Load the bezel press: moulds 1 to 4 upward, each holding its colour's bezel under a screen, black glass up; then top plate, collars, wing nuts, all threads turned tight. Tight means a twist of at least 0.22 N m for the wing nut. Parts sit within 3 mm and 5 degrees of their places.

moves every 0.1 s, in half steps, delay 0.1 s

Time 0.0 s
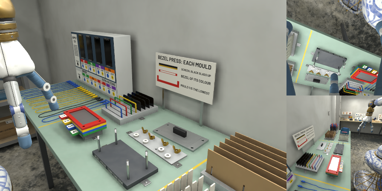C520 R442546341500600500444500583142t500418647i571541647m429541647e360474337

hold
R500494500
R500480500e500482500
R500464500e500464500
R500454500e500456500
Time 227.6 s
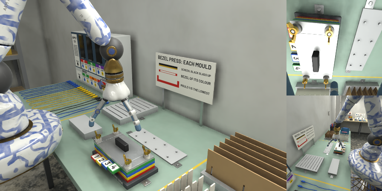C520 R478588424505600502596495529142t500406640i585549637m415549637e424463412

R518478530507466488500t500509505i489494507m511494508
R518484530507466488500t500501500i494496504m510494507
R518494530507466488500t500499500i495497503m505497503
R515500524506472489500t500499500i497498503m503498502
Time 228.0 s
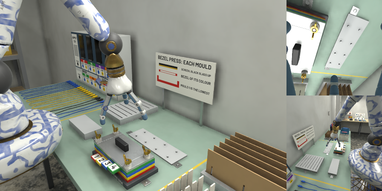C520 R482584431512599509584485552142t500416645i575543644m427542645e422462410

R509502516504482493500t500501501i497498502
R504502509503490495500t500500499i499499501
R502502505502494496500t500505502i493496503m507496503
R501500503t500502501i498499501m501499501
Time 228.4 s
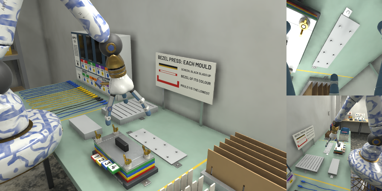C520 R484584434516598513576479562142t500416645i572542646m429541646e423462409

Rm499500500
hold
Rm499501499
R501502498
R504518497
R505538498
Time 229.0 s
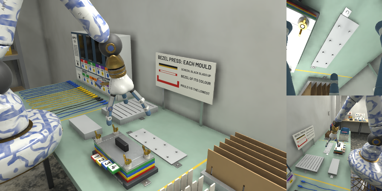C520 R484585434516598514576479562142t500418647i570540647m429541647e423462409

R509534521
R513514548
R521502550
R531500532
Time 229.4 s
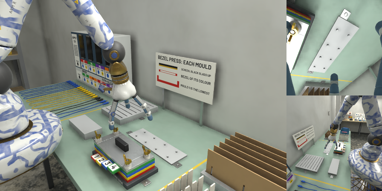C520 R486590439516598513576479562142t500415645i570540647m429541646e429465413

R531500501t500505502
R521500468t500506502
R505498448t500505502
R489500440t500503501
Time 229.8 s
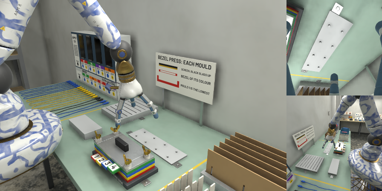C520 R492591440516598513576479562142t500418646i570540647m429541646e432467413

R475500453t500499500
R468500479t500495498
R472500515t500493498
R484500543t500493498
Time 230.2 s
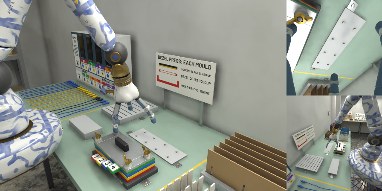C520 R488591431516598514576478562142t500424649i570540647m429541646e429465408

R501500557t500495498
R517500557
R529500536
R533500506t500506502
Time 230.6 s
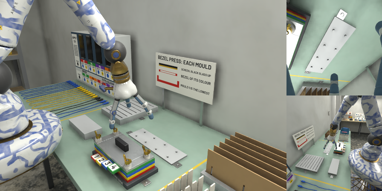C520 R487591441516598513575479562142t500412644i570540647m429541646e430466414

R522500471t500507503
R508500447t500507503
R490500442t500505502
R477502449
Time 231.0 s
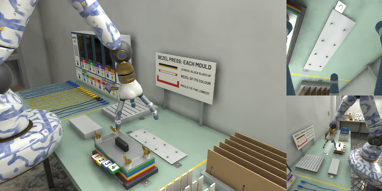C520 R491591437516598514576479561142t500421647i570540647m429541646e432467412

R469500477t500495499
R470500509t500493498
R483500541t500493498
R499500558t500494498
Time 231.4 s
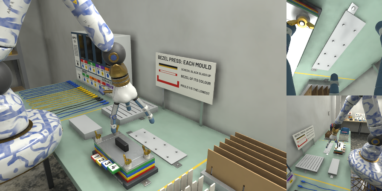C520 R487591432517598514576478562142t500422648i570540647m429541646e429465409

R517500554
R529500540
R532500508t500505502
R525500475500500500500t500507502
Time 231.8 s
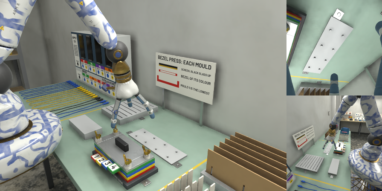C520 R489591442516598513576479562142t500412644i570540647m429541646e431467415

R508498450t500507502
R492500439
R479502450
R469502472
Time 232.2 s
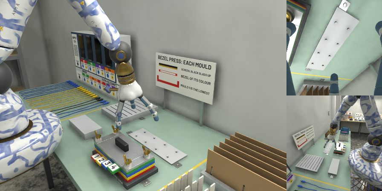C520 R491591434516598513576479561142t500424648i570540647m429541646e432466410

R470500509t500494498
R481500540t500493498
R499500554
R515500558t500498500
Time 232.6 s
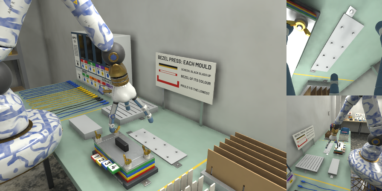C520 R486591435516598513575479562142t500418646i570540647m429541646e429465410

R527500539t500502501
R532500512t500506502
R526500477t500507503
R513498450t500507503
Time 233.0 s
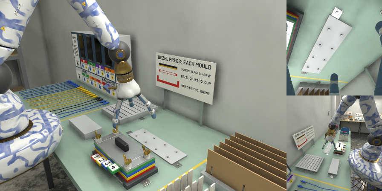C520 R490591442515598513576480562142t500413644i570540647m429541646e432468415

R493498442t500505502
R479500446
R469502472t500496498
R469502504t500493498
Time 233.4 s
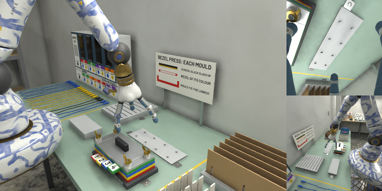C520 R490591432516598513576479562142t500425649i570540647m429541646e431466409

R481502535t500493498
R496500554t500494498
R501500546
R501500523t500501500
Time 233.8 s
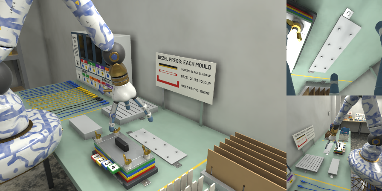C520 R486592437516598513575479563142t500415646i570540647m429541646e429466412

Rt500505502
Rt500506502
R502496501t500508503
R501478480t500509503
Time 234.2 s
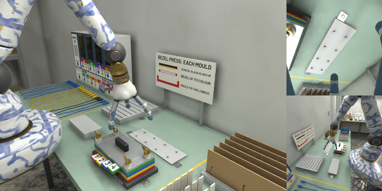C520 R486592440516598513575480563142t500412644i570540647m429541646e430466413

R505456453t500509504
R526458430t500507503
R552474419t500500501
R567486416t500497499e528510474
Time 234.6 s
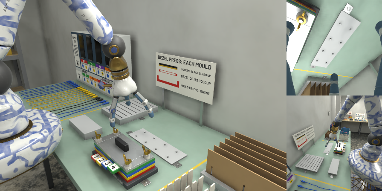C520 R488585431516598513575479562142t500421648i570540647m429541646e426463407

R568490414e533514477
R567494416t500498499
R567502416
R555508430
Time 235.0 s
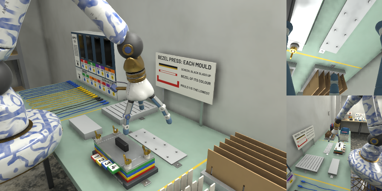C520 R503583412516598513576479562142t500418647i570540647m429541646e433466401

R540510451
R525506470
R513504484
hold
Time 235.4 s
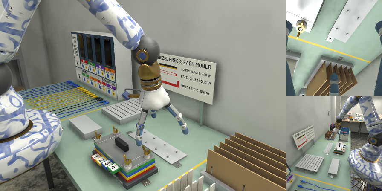C520 R512584401515598513576480562142t500418647i570540647m429541646e440470396

hold
hold
R500500500
hold
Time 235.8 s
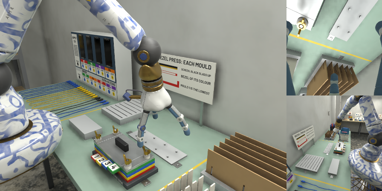C520 R512585400516598513576480562142t500418647i570540647m429541646e440471396

R502518496
R505538496
R509534516
R512514545
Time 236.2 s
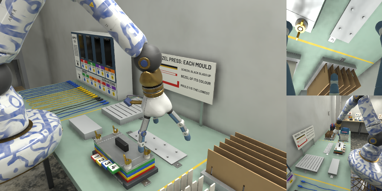C520 R513590400516598513576480562142t500418647i570540647m429541646e443472396

R519502549
R530500534501500498500
R531500501t500505502
R523500469t500506502
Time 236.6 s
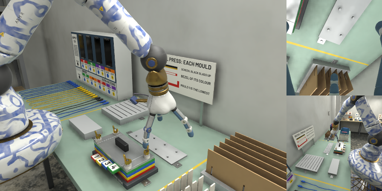C520 R518591408516598513576480562142t500415645i570540647m429541646e446475400

R505500448t500505502
R489500440t500503501
R475500453
R468500476t500495498
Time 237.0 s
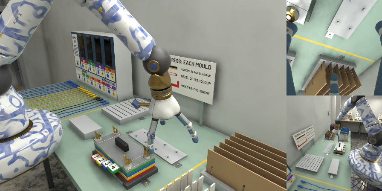C520 R518591398516598513576479562142t500425649i570540647m429541646e447476395

R473500513t500493498
R484500543t500493498
R501500557t500495498
R517500557
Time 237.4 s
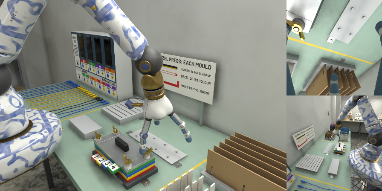C520 R514591401516598513575479562142t500415646i570540647m429541646e444474395

R527500535
R530500507t500506503
R523500474t500507503
R509500448t500507503
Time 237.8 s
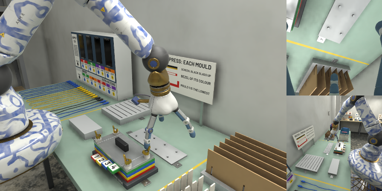C520 R519591406516598513576479562142t500414645i570540647m429541646e447476399

R493500442t500505502
R478502448
R468502476t500496499
R468500510t500493498
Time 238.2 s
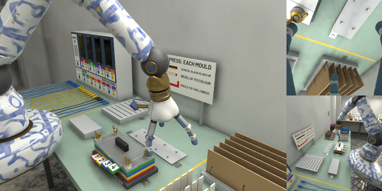C520 R517591396516598513576479562142t500424649i570540647m429541646e446475394

R484500539t500493498
R501500557t500494497
R516500556t500497498
R528500542t500503501
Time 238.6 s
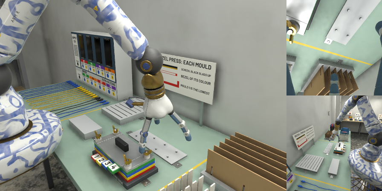C520 R515591404516598513575479563142t500412644i570540647m429541646e445474397

R529500509t500506503
R525500475t500507503
R510500451t500507503
R493500440t500505502
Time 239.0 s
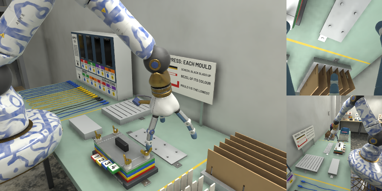C520 R519591404516598513576479562142t500417646i570540647m429541646e448476398

R480500448
R469502470t500495498
R471500507t500493497
R481500540t500493497
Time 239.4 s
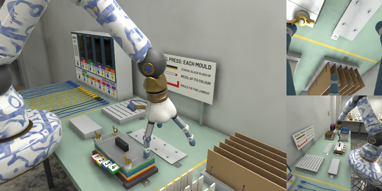C520 R515591396516598513576479562142t500423648i570540647m429541646e446475393

R498500555t500495498
R514500559
R526500541
R532500512t500506503
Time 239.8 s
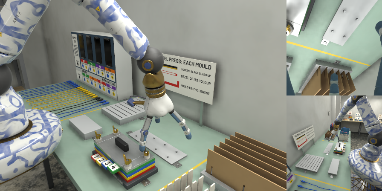C520 R516591407516598513575479562142t500412644i570540647m429541646e445474398

R526500477t500507503
R513500450t500507503
R494500443t500505502
R480500444
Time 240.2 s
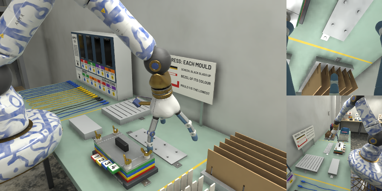C520 R519591401516598513576479562142t500423648i570540647m429541646e448477397

R470500471t500496499
R468500505t500494498
R480500537t500494498
R495502556t500494498
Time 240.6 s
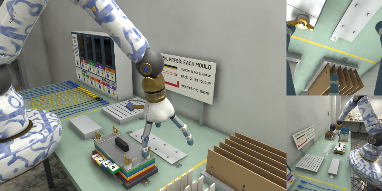C520 R514591398517598513575479562142t500421648i570540647m429541646e445474393

R502500544t500497499
R501500523
Rt500505502
Rt500507502
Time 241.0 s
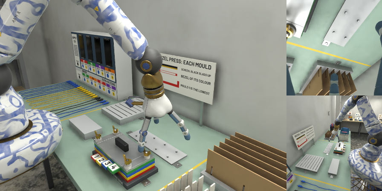C520 R514592405516598513575479563142t500412644i570540647m429541646e445474397

Rt500508503
R498490495t500508503
R483466473t500508503
R465450450t500508503
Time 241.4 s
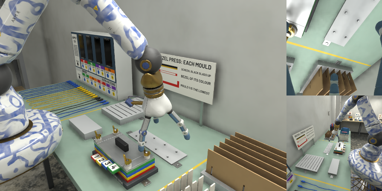C520 R513590404516598513575479562142t500416646i570540647m429541646e444474397

R446458440t500502501
R441476441t500498500
R453498457t500497499
R469510472t500498499
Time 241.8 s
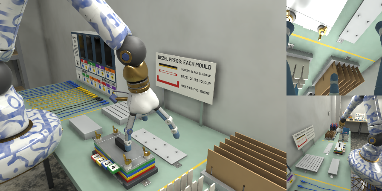C520 R502583392517598514575478562142t500420647i570540647m429541646e433466392

R484510487
R492504494
hold
hold
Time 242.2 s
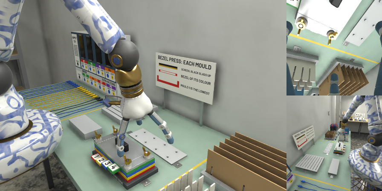C520 R499584389516598513576479562142t500418646i570540647m429541646e432466390

hold
R502524496e519510503
R505542498
R510532524
R515510549
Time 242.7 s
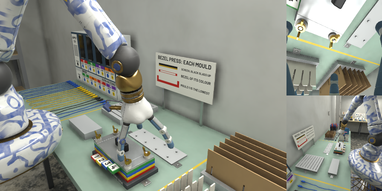C520 R500589388516598514576479562142t500418646i570540647m429541646e435468390

R522500548
R532500529500500500500
R529500493t500506503
R518500462
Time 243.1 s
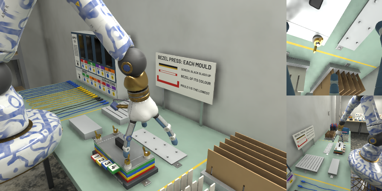C520 R504591397515598513576480562142t500415645i570540647m429541646e439470394

R502500445t500504502
R488500442
R474500459t500497499
R466500487t500494498
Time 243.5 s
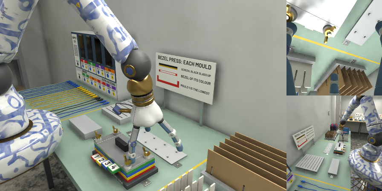C520 R505591387516598513576479562142t500425649i570540647m429541646e440470390

R473500522t500493497
R486500547t500493497
R506500557
R519500553
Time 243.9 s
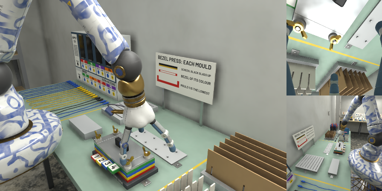C520 R500591390516598513575479562142t500416646i570540647m429541646e437468390

R530500529
R532498499t500506502
R521500466t500507503
R504500446t500507503
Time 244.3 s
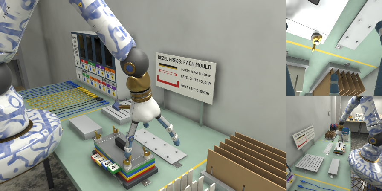C520 R505591396515598513576480562142t500413644i570540647m429541646e440470394

R487500443t500505502
R475502453t500498499
R470500484t500495498
R473500517t500493498
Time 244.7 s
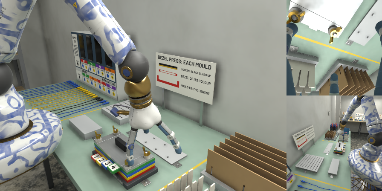C520 R504591385516598513576479562142t500425649i570540647m429541646e439470388

R487500545t500493498
R503500558
R517500552t500499499
R529500536t500503501
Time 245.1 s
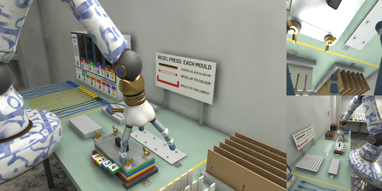C520 R501591392516598513575479563142t500413645i570540647m429541646e437469391

R531498501t500506502
R523500469t500507503
R506500446t500507503
R489500440
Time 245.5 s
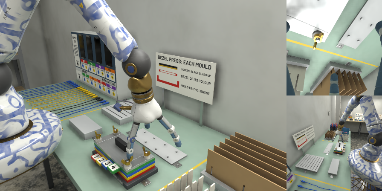C520 R506591394515598513576480562142t500416645i570540647m429541646e440471392

R477502454
R468500479t500495498
R473498517t500493498
R485500544t500493498
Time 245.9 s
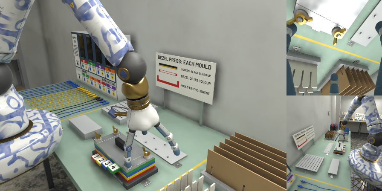C520 R502591385516598513576479562142t500424648i570540647m429541646e438470388

R504500556t500495498
R517500557
R527500535t500503501
R531500505t500506503
